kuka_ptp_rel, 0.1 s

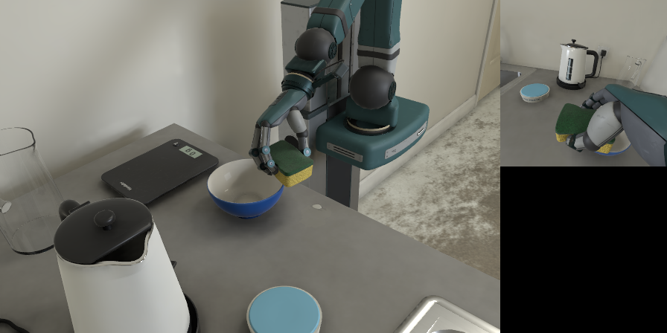R joints 79 -11 129 9 42, 184 -464 109, 46 -27 -84, -37 -93 10, 47, tips 16 14 124, 21 74 125, 4 76 125. Torso joints 489. Camera 681 -991 581, -63 56 -55, 70 71 -8

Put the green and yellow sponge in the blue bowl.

PTP_REL {A1 -2.08, A2 -1.85, A3 1.88, A4 -0.12, A5 -0.15}
GRIP(31.9)
